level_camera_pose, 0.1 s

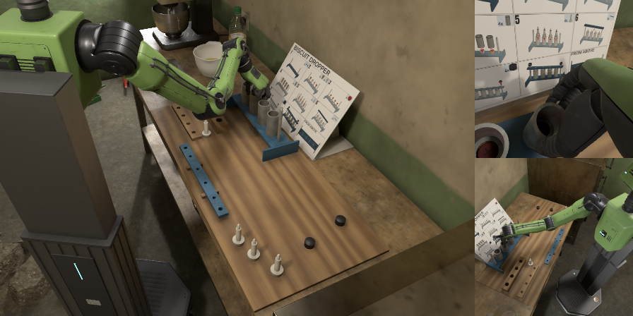R 76 818 1289, -9 97 23, 92 17 -37, 41, tips 16 17 125, 25 73 125, 7 74 124, -10 43 56. Base. Camera 969, 0 66 75, 100 0 0
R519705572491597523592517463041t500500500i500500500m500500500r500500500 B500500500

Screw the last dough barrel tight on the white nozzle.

R518705573491597523592518464045t499498500i500503500m500503500 B500500499
